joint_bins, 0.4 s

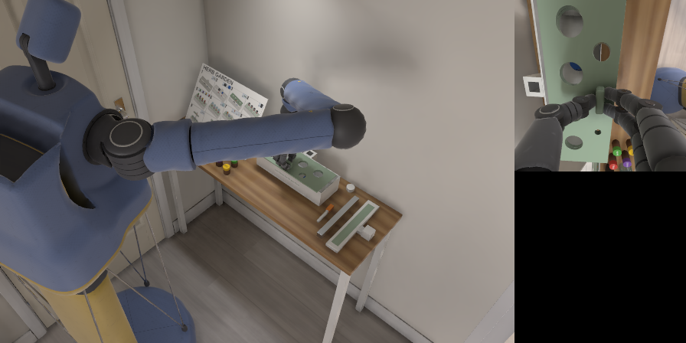R joints 100 60 -120 109 -67 -3 -26, 678 -433 146, 2 0 -100, -96 28 -2, 8, tips 0 -16 176, 15 14 178, -15 14 178. Torso joints 824. Base. Camera -536 -935 1441, 61 32 -72, 47 -88 0

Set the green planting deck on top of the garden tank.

121 121 126 112 137 128 120 0 128 128 128 128 128 128 128 128 128 129 128 128 128
